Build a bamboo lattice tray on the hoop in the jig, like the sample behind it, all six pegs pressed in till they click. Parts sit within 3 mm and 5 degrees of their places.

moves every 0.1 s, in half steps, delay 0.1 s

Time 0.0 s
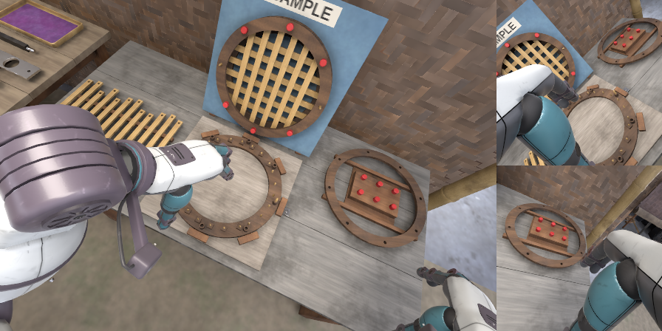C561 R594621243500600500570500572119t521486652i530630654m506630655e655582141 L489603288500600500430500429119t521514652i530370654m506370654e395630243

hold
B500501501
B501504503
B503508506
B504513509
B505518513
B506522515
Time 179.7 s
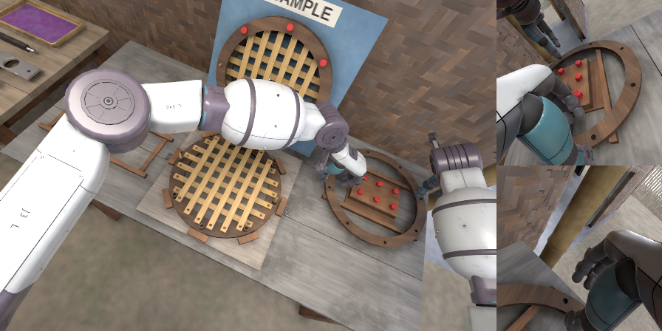C561 R667664318503600499599497487045t522525653i534590654m509591654e618611208 L589663328503600499401503513045t521475653i530409654m506409655e453585316

R500536500e499510497 L501534498
R500526500 L498526499
R498516499501500498500 L500516500
hold
hold
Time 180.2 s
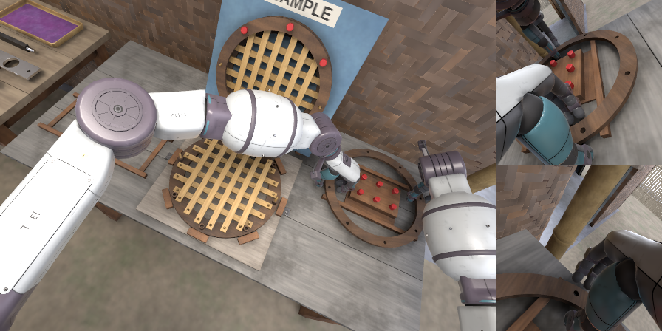C561 R667672318504600499599496487045t522525653i534590654m509591654e618614208 L589671328503600499401503513045t521475653i530409654m506409655e455590316

hold
L498500499
hold
hold
R500498500
hold
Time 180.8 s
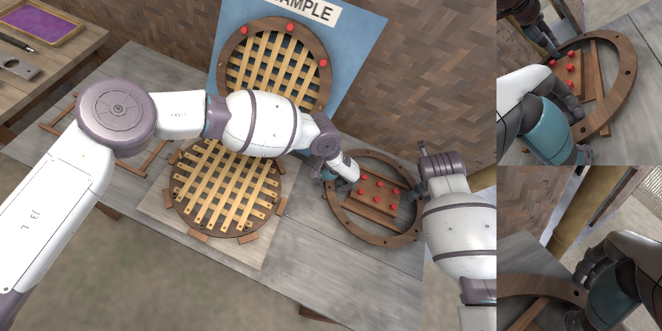C561 R667672318504600500599496487045t522525653i534590654m509591654e618614208 L589671328503600499401503513045t521475653i530409654m506409655e454590316

hold
hold
Rt500502500i500499500m500498500 Lt501497500i500501500m500502500
Rt500505500i500495500m500495500 Lt501494500i500505500m500506500
Rt500508500i500492500m500492500 Lt500491500i500508500m500509500
Rt500510500i500490500m500490500 Lt500490500i500510500m500506500
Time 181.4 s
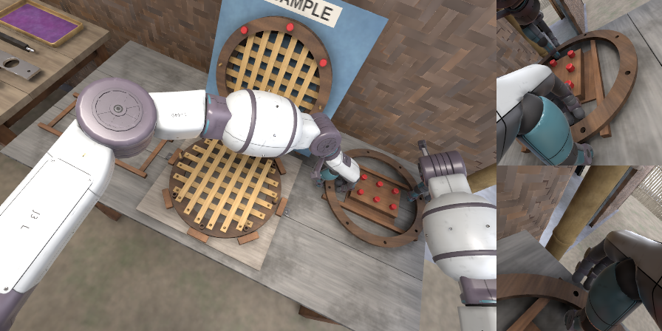C561 R667671318504600500599496487042t522527653i534589654m509589654e618614208 L589671328503600499401503513040t521472653i530411654m506411655e454590316

Rt500505500i500495500m500495500 Lt500496500i500505500m500502500
Rt500503500i500495500m500496500 Lt500502500i500505500m500499500
Rt500502499i499498499m500498499 Lt501492497i500505498m500505498
Rt501511497i499494498m500494497 Lt502481494i500511496m500508497
Rt501520494i499491497m500491496 Lt503474492i499514495m500510497
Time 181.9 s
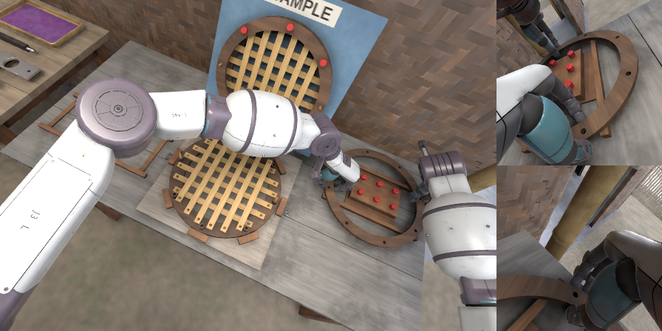C561 R667671318504600500599496487026t522534653i534580654m509580655e618614208 L589671328503600499401503513027t521466653i530420654m506417654e455590316

Rt502520494 Lt502474492i499515495
Rt502521494i499490497m499490496
hold
Rt501519495m499490497
R498496499 L500496500t503476493i500514496
R498484499 L500484500
R500468500 L500468500
R500450500t501517495i498491498m500491497 L500448500t503478493i500513496
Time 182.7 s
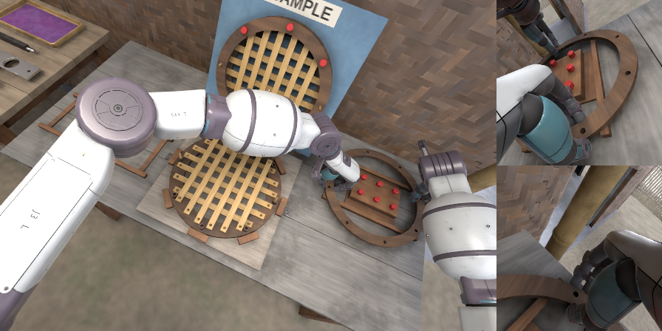C561 R667670318504600499599496487024t522536653i534580654m509580654e618614207 L589670328503600499401503513025t521465653i529420654m506418654e454589316

R498438499m500492497 L501436498e497464495
R494430498t501516496e501484498 L497430497t502479494m500508497e494458494
R487432494i499492498e502472492 L489436494i500512496e483458494
R463454484t501515496e507474483 L463454486
R436472477t501514496e510484468 L436472475i500512497
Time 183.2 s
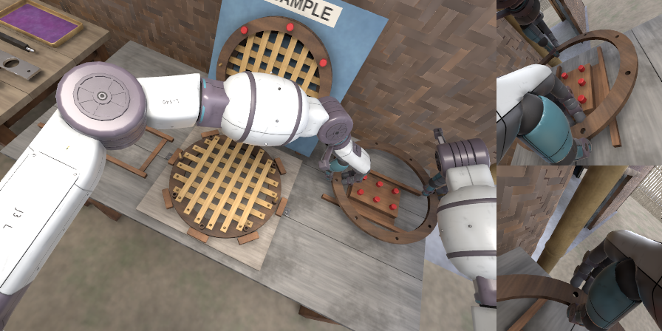C561 R666655317504600500599496487024t522536653i533580655m509580654e618609207 L588655327503600500401504513026t521465653i530420654m506418654e452581315

R416490469m500493497e512502464 L416488467
R410494465e511502466 L410494465
R407500464i499493498e509502471 L407500462
R407502462e508502475 L409500462
R407502464e506504481 L407498464t502480494
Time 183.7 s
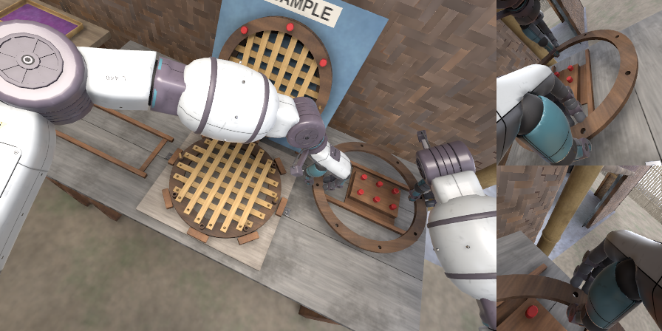C561 R646652310505600500599495487024t522535653i534580655m509580654e621607198 L568651319504600500401504513026t521465653i530420654m505418654e432569318

R407500464m499492497e503504484 L407498464
R403500469499500504500e502504492 L405500468t502481495i500511497m501507498
R404498473t501515496i499492498e500488500 L404498473497500501500e407494502
R401504481e496468511 L402504479e399518506
R400496491499502502500e493444521 L402496492
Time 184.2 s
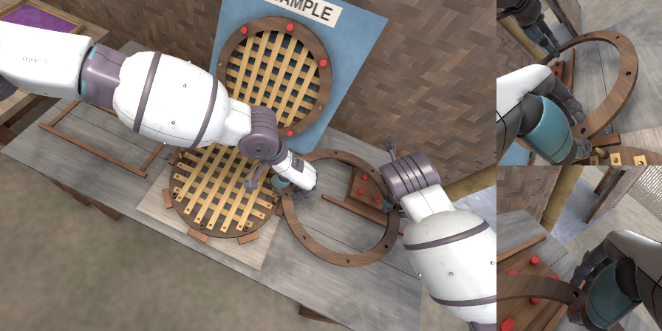C561 R622652301504600500599496487024t522535653i534580654m509580654e622608194 L544652311504600500401504513026t521465653i530420654m506418654e410562318

R398500490497506501500e486434536 L401502502497504501500
R400496491497510501500e482430544 L405498516499510502500
R403496496499512502500 L409498528499512502500
R403504502499514504500 L409506536497514501500
R404502511499514504500e457400568 L414502546497514501500e416556494
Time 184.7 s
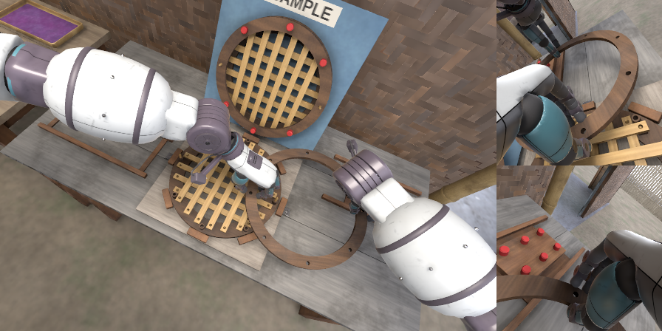C561 R596652298505600501598496482024t522536653i534580655m509580654e619594202 L519651312504600500402504518026t521465653i530420654m506418655e384568317

R405498516497514501500e442364576 L415502550497514501500t501482495i499510497e426546489
R400492516498516499500e434378580 L414498552499514502500e433538487
R400494518500514500500e437422579 L413498554499514502500e435540486
R405500522499514502500e440450575 L419500556499514502500t501483495e442538485
R409500523499514502500e441466573 L423502557499514502500e448530485
